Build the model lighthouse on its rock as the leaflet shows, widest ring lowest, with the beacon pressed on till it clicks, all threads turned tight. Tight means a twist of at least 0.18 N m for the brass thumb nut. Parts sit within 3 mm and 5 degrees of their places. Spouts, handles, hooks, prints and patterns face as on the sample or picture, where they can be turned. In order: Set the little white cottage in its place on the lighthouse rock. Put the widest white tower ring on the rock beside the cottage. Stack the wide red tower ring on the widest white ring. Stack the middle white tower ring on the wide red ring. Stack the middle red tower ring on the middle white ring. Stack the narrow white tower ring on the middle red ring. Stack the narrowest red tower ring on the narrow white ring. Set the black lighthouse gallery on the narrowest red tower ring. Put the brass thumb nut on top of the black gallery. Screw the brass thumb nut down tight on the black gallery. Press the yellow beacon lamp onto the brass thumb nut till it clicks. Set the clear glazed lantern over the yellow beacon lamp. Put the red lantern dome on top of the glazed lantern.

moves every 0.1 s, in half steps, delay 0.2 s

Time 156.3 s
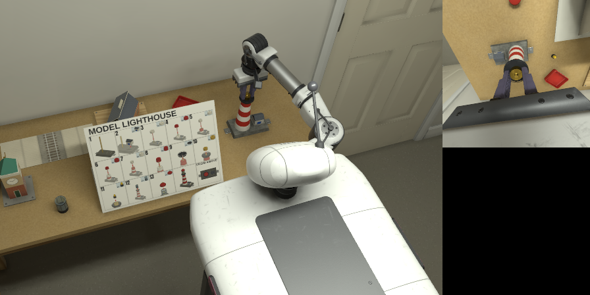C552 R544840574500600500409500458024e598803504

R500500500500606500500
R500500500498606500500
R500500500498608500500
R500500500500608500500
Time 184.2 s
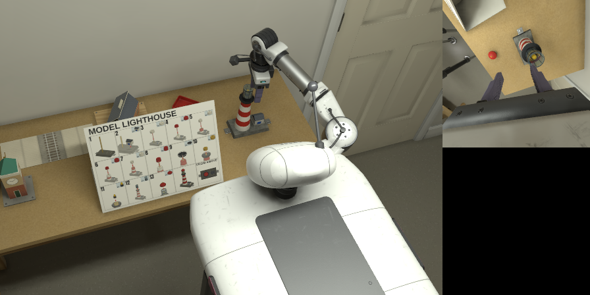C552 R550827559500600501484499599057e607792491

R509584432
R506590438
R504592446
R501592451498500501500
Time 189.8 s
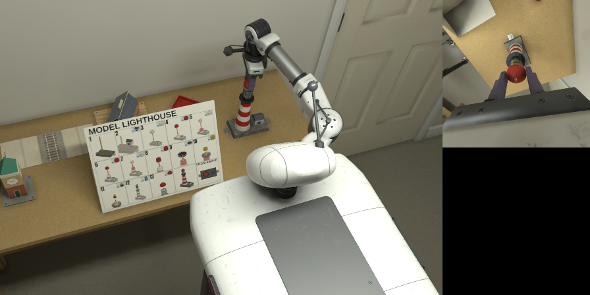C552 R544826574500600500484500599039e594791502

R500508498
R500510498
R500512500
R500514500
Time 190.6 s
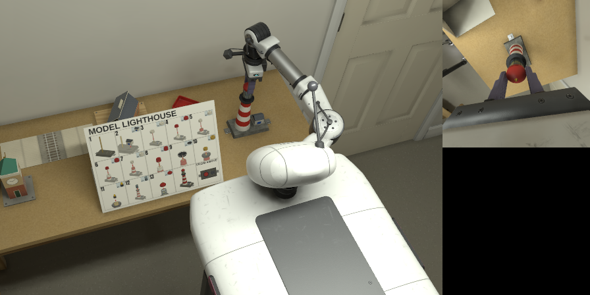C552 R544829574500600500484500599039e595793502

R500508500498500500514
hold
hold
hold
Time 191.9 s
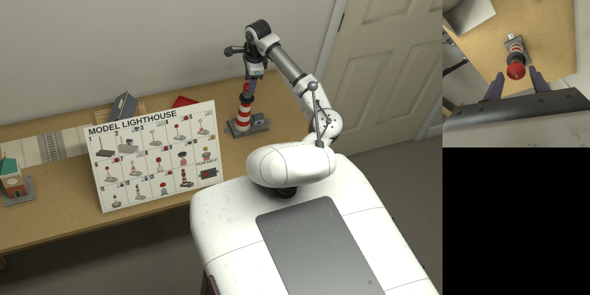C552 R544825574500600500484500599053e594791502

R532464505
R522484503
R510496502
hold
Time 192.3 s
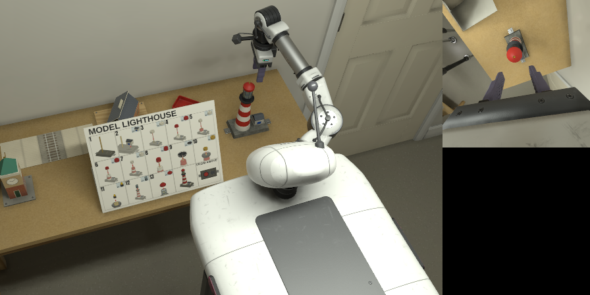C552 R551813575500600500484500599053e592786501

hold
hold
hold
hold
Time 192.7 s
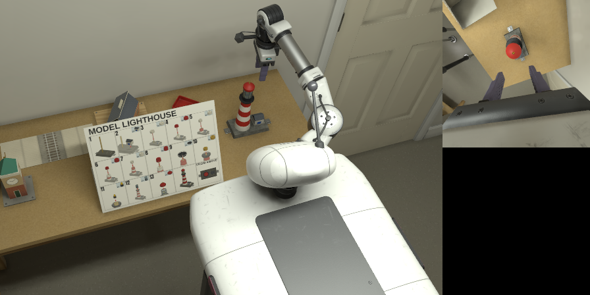C552 R552812575500600500484500599053e593786501

hold
hold
hold
hold
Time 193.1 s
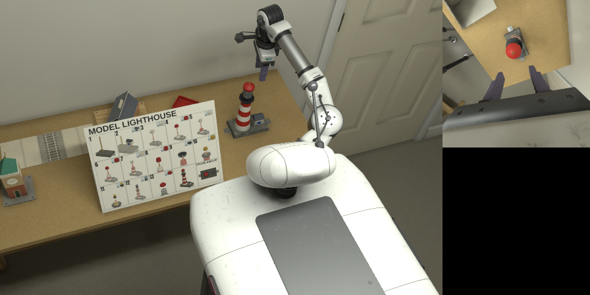C552 R552813575500600500484500599053e593786501

hold
hold
hold
hold
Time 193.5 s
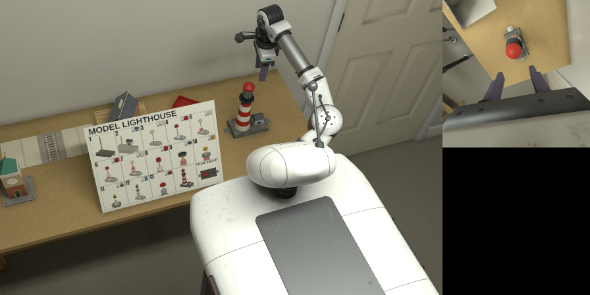C552 R552813575500600500484500599053e593786501

done
